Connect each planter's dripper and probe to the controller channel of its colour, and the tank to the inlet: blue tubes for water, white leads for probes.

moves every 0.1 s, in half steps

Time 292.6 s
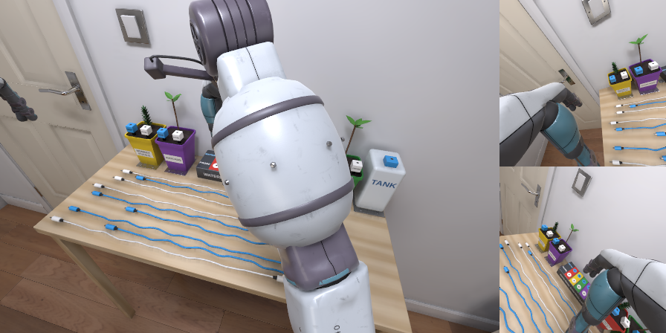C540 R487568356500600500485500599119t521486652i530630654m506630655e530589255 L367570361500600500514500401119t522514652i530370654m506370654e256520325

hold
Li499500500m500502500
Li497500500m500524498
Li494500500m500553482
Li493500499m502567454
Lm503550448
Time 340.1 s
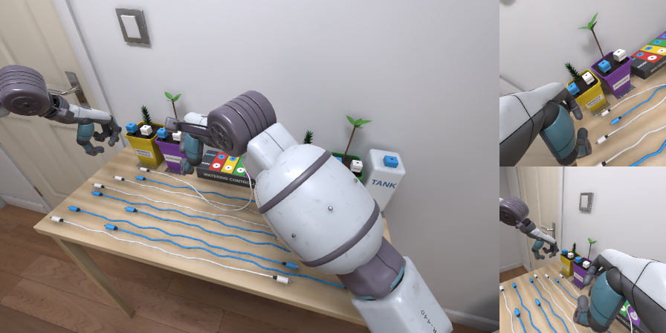C540 R462585360453588506480483596013t524535633i526581635m509554593e568597259 L389612398499600495469495405010t525463633i526420635m509446593e285559313

R380482541493504523500 L467620510e483544488
R402484533495504519500 L494606505e496532498
R430494521497502515500 L500580503
R465494510 L503538500
hold
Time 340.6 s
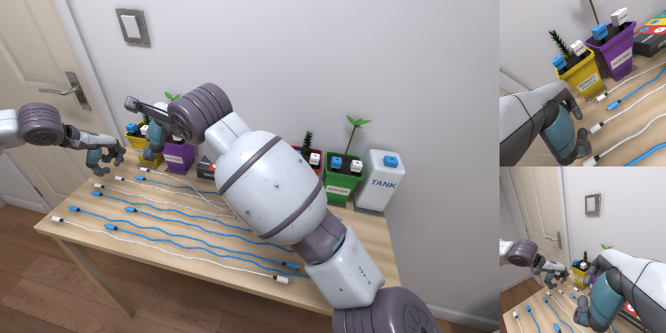C540 R442582366443582503483485597013t524535633i526581635m509554593e555600275 L387632399498600495469495405010t525463633i526420635m509446593e283567312

L502498499
hold
Lt500501500i500499500
L506500501503508500500t500504500i500496500
L512500503507518502500t500508501i499492500
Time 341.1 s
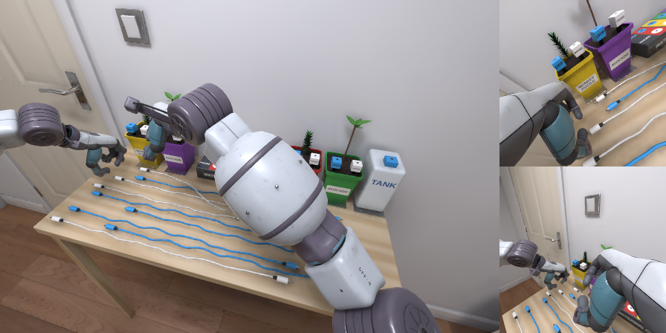C540 R442582366442582503483484597013t524535633i526581635m509554593e555600275 L387632399498600497466496406013t524465633i526418635m509446593e283567312

L521500504511530504500t500509502i499492500
L528500506513542507500t500506500
L531500507516548508500
L531502507518548506500e502498503
L529502508516548505500e502496503
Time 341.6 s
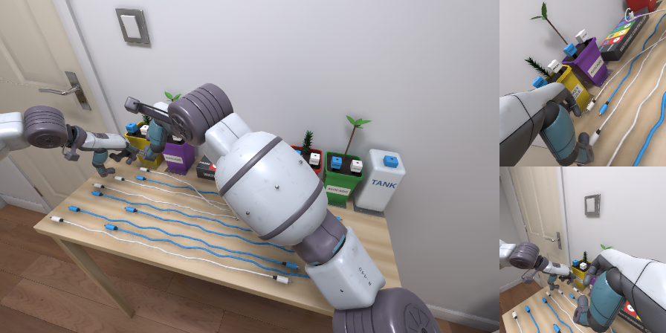C540 R442582366442582503483484597013t524535633i526581635m509554593e555600275 L394632401493599512434504425023t524472633i525411635m509446593e284568313

L529500508516550505500
L529500508518550506500
L529502505518548506500
L529502505515548506500
L529502508515548506500e514500512
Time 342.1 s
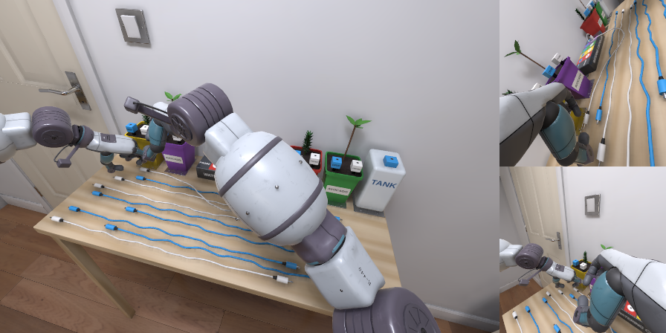C540 R442582366442582503483484597013t524535633i526581635m509554593e555601275 L402632404496596528408508461023t524472633i525411635m509446593e286569315

L529502508518550506500e514502512
L529502508518550506500e514506512
L523502507515542506500
L518500506511534504500
L512500503507522502500
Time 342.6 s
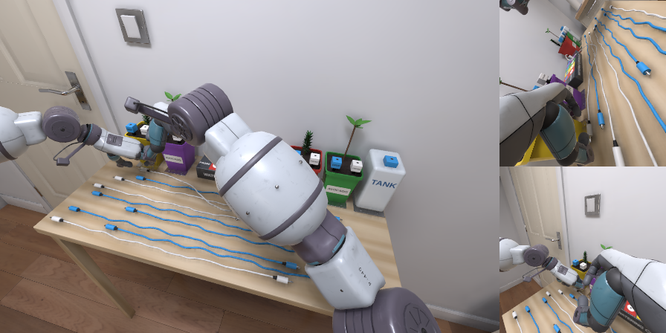C540 R442582366442582503484484597013t524535633i526581635m509554593e555600275 L408632406504591541400506497024t524472633i525411635m509446593e290570318

hold
hold
hold
L498512504499492496500
L497524510499486493500
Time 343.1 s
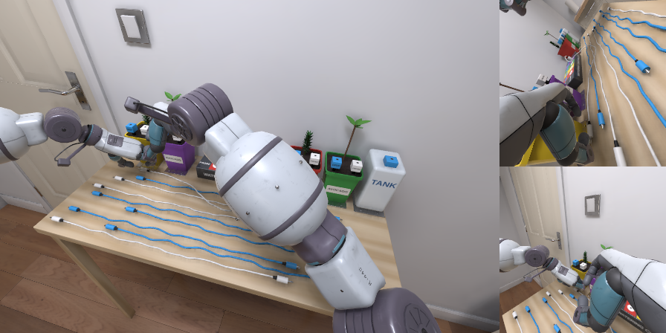C540 R442582366442582503483484597013t524535633i526581635m509554593e555600275 L409633407505591541400508496024t524472633i525411635m509446593e291571319

L499536516499488493500
L500538520502492496500
L504532518
L501520512e506500505
L501508504
